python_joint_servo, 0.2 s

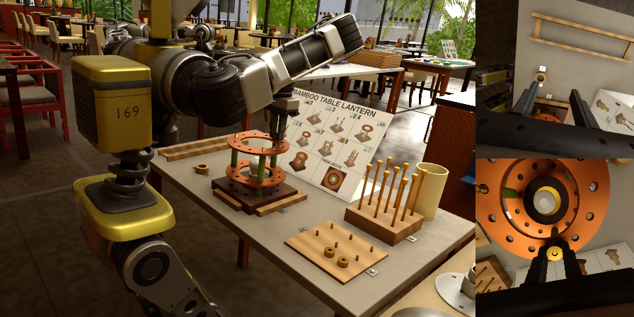R joints 111 7 -116 88 -66 69 75, 434 12 944, 0 0 -100, 6 100 0, 24. L joints 109 75 -98 124 -80 95 -40, 346 300 1002, 1 0 -100, 100 1 1, 51. Torso joints 396. Base. Camera -325 -745 1297, 58 72 -38, 79 -61 7
right.servo_j([1.941, 0.115, -2.031, 1.529, -1.156, 1.204, 1.304])
right.gripper.move(0.024)
left.servo_j([1.905, 1.306, -1.717, 2.162, -1.403, 1.664, -0.703])
left.gripper.move(0.051)
torso.move(0.396)
base.move(0.000, 0.000, 0.000)

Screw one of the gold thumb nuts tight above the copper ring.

right.servo_j([1.986, 0.089, -2.090, 1.526, -1.092, 1.156, 1.791])
right.gripper.move(0.015)
